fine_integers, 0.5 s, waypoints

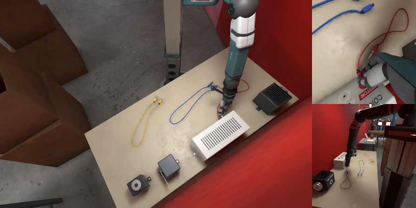R 244 -521 856, -22 -74 -64, 51 47 -72, 3, tips 16 35 124, 16 61 125, 7 45 64. Base. Camera -5 -950 1844, -15 42 -90, 99 14 -10
24373,-52131,85623,8933,26655,-13260,254,1600,3507,12412,1572,6051,12540,654,4469,6420,0,0,0

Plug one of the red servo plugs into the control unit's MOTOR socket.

25804,-53970,85878,8924,26613,-13344,79,1702,6077,11301,1992,3439,11349,649,4463,6375,21,0,4
